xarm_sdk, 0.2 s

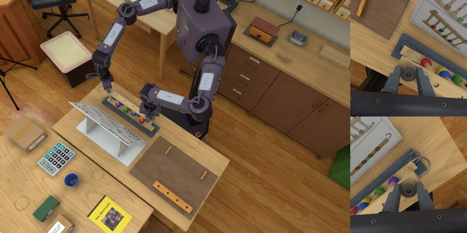R 584 -28 1021, -1 0 -100, -4 -100 0, 29. L 409 247 1021, 0 0 -100, 85 -53 0, 29. Base. Camera 641 887 2326, -25 -40 -88, -92 38 9
right.set_servo_cartesian([584.0, -27.7, 1021.3, -179.8, 0.3, -2.2])
right.set_gripper_position(223)
left.set_servo_cartesian([409.5, 246.5, 1021.4, -179.9, 0.0, 57.9])
left.set_gripper_position(220)
base.move(0.0, 0.0, 0.0)

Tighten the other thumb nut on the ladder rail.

right.set_servo_cartesian([584.5, -27.9, 1021.4, -179.9, 0.4, -25.7])
right.set_gripper_position(0)
left.set_servo_cartesian([409.0, 246.0, 1021.5, -179.9, 0.0, 33.9])
left.set_gripper_position(0)
base.move(-0.1, 0.0, 0.0)
